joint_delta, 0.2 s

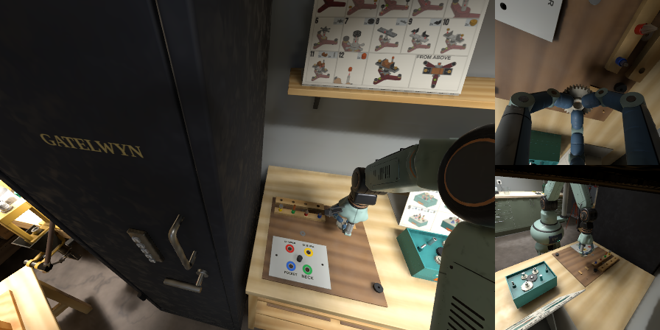R joints 4 29 106 -5 34 9, 499 -51 949, 10 -6 -99, 98 -14 10, 14, tips 0 -15 132, 13 7 132, -13 7 132. Torso joints 305. Base. Camera 53 227 1567, 74 15 -65, 20 -98 0

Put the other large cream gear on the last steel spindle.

R558488505504485440486t500508494i487492490m513493490 B500500500
